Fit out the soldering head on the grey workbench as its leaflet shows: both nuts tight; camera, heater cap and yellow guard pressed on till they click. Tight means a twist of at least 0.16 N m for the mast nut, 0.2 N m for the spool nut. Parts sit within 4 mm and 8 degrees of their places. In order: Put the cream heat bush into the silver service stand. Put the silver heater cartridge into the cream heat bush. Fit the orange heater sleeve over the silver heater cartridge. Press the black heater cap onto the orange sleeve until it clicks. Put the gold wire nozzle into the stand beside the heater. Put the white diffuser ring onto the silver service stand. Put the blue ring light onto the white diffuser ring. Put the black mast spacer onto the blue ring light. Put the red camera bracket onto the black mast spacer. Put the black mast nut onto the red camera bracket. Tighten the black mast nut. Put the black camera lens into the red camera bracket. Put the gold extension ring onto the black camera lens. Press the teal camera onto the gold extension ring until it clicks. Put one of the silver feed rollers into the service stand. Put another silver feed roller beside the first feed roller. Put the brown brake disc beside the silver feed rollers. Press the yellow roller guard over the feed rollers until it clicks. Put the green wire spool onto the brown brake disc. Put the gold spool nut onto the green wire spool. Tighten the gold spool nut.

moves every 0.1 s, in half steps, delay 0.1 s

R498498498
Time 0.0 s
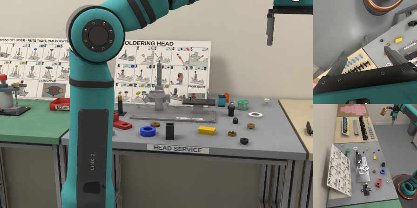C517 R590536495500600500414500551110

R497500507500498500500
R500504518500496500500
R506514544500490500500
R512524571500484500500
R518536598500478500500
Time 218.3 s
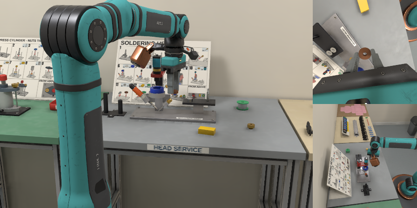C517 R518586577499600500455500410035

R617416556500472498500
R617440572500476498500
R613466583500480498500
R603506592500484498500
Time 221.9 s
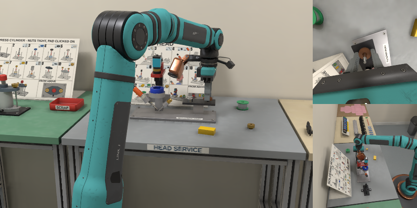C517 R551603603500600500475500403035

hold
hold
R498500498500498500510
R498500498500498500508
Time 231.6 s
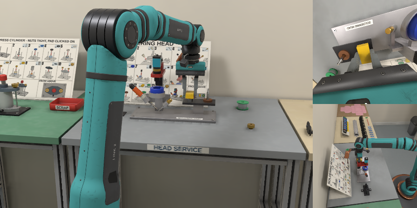C517 R534599606500600500401500516030

R500516498
hold
R500504498
hold
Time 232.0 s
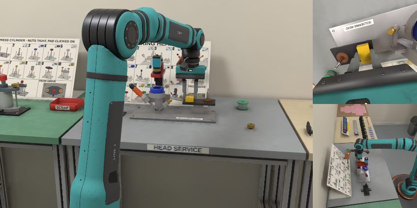C517 R534603605500600500401500516030

hold
R500504498
R500510498
R500514498
R500518498
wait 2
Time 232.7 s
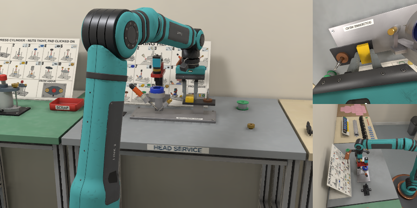C517 R534603605500600500401500516030

hold
R500506498
R500496498
R500492498
R500490498
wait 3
R500490498500500500510
R500490498500500500508
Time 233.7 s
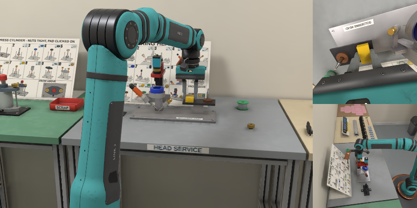C517 R534603605500600500401500516036

hold
hold
hold
hold
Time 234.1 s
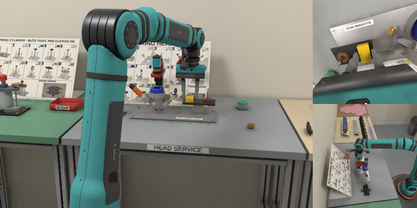C517 R534602605500600500401500516038

R500486498
R500470498
R504442499500498500500
R513420501500494500504
R536408504500492500500
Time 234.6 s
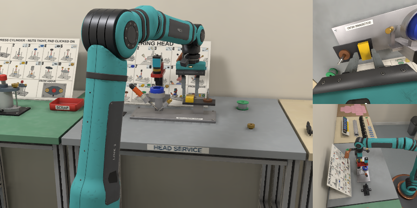C517 R534596606500600500401500515042

R561408509500490500515
R591424512500488500500
R616444515500484500507
R633468517500484500500
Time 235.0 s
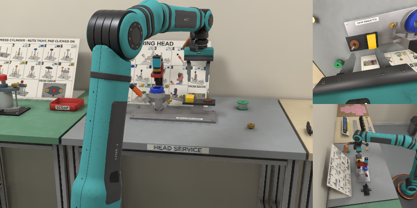C517 R546583607500600500400500509064

R642486519500482500500
R643502523500484500500
R642516527500486500500
R634530539500486500500
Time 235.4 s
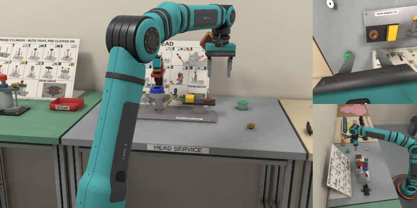C517 R568582611499600500400499500064

R622546550500484500500
R606562562500480498500
R587576568500480498500
R565580561500482498500
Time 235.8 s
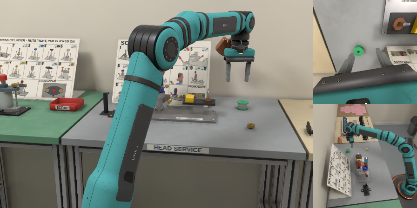C517 R585591620499600500400499490064

R542578548502486498500
R523564530502490500500
R509546514
hold
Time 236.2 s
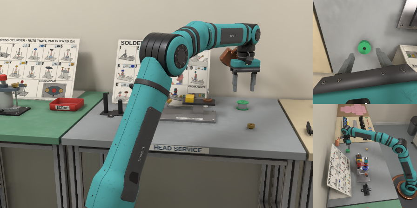C517 R591602626500600500401500484064

R500512502
hold
hold
hold
hold
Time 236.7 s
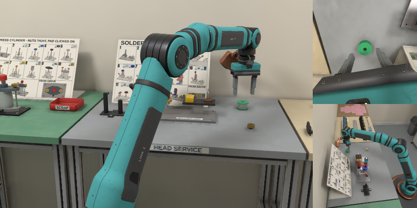C517 R591604626499600500401500484064

hold
hold
R496496499
hold
hold
hold
R498498500
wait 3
R498506500500500498500
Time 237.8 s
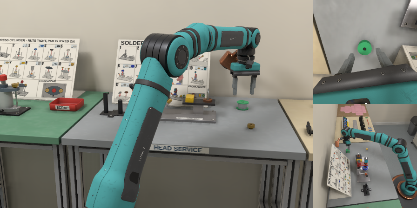C517 R591604626499600500401500484064

R498520500
R498542502
R500560500
R500568500
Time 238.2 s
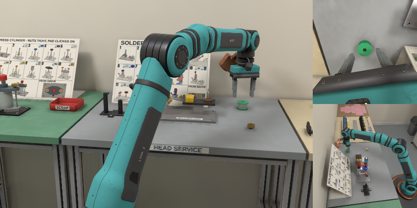C517 R591607627500600500401500484064

R500564500
R498548498
R498532498
R498518498
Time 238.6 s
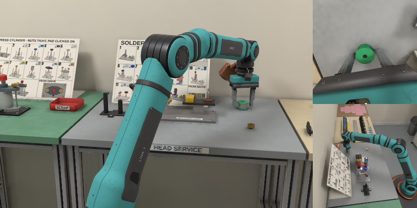C517 R591618627500600500401500484064

hold
hold
R498498498498500500460
R498496498498500500460
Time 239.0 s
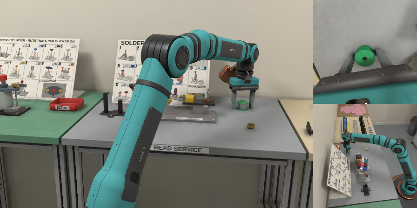C517 R591619627500600500401500484060

R498496498500500500460
R498496500500500500490
R498496498500500500490
R498496498500500500490
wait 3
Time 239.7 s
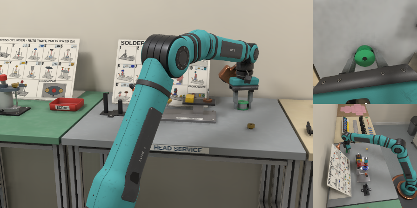C517 R591619627500600500401500484049

hold
R500484498
R499466496500498498500
R500436484500492498500
R498410466500488500500
R491390441500482500500
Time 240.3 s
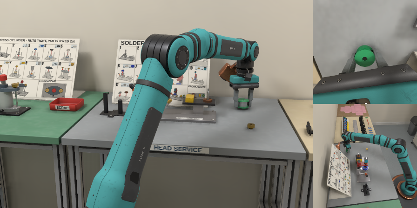C517 R591614626501600500402500482049

R480382422500476500500
R461382410500468500500
R442386408500462500500
R421394415500458500500
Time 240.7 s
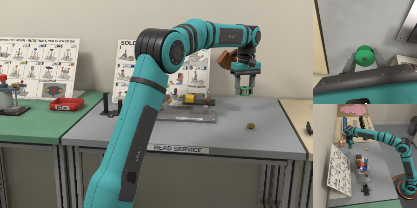C517 R589599617501600500404501471049

R404402427498456500500
R385414444498456500500
R372428461498456500500
R366458479500458500500
